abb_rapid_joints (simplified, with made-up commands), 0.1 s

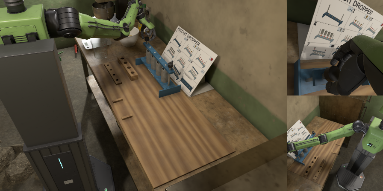R joints 43 46 51 -108 80, 447 -622 226, -7 17 -98, -48 -87 -11, 36, tips 14 21 124, 24 73 125, 6 72 124, -10 40 62. Torso joints 887. Base. Camera -906 -228 969, 72 -20 -66, -26 -96 0
MoveAbsJ [43.4,45.5,50.8,-107.6,80.0], v10, fine, tool0;
g_MoveTo 36.4;
Set_thumb [14.3,21.4,123.8];
Set_index [24.2,73.3,125.2];
Set_middle [5.8,72.4,124.4];
Set_ring [-9.8,40.2,61.6];
Set_torso [886.9];
Set_base [0.0,0.0,0.0];

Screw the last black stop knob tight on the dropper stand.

MoveAbsJ [38.6,45.9,58.0,-102.9,54.0], v300, fine, tool0;
g_MoveTo 38.1;
Set_thumb [14.7,20.8,123.9];
Set_index [24.2,73.8,125.1];
Set_middle [5.8,73.4,125.4];
Set_ring [-9.8,39.9,65.3];
